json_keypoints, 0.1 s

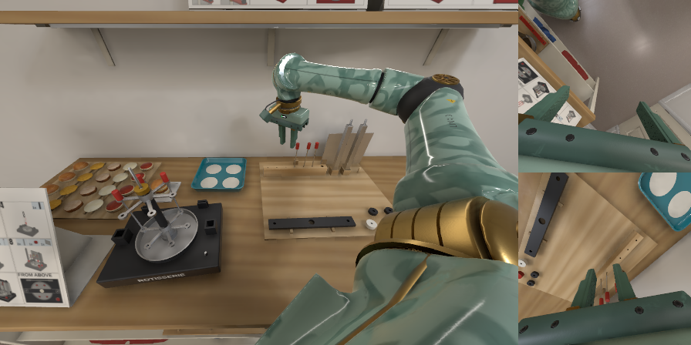R 446 -460 1135, 3 -16 -99, 98 19 0, 29. L 450 601 1245, 0 0 -100, -1 100 0, 110. Base. Head -40 40. Camera 117 -55 1428, 59 -50 -64, -65 -76 0
{"right": {"points": [442.3, -440.2, 1253.7, 421.9, -464.3, 1135.5, 469.5, -455.0, 1135.3]}, "left": {"points": [449.8, 600.0, 1365.5, 449.1, 665.5, 1245.7, 450.2, 535.5, 1245.2]}, "base": [0.0, 0.0, 0.000], "head": [-0.701, 0.693]}

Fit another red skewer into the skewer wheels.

{"right": {"points": [457.3, -490.1, 1245.2, 436.0, -513.6, 1127.0, 484.1, -507.1, 1127.0]}, "left": {"points": [449.8, 600.2, 1365.4, 449.1, 665.7, 1245.7, 450.2, 535.7, 1245.1]}, "base": [0.0, -0.1, 0.000]}
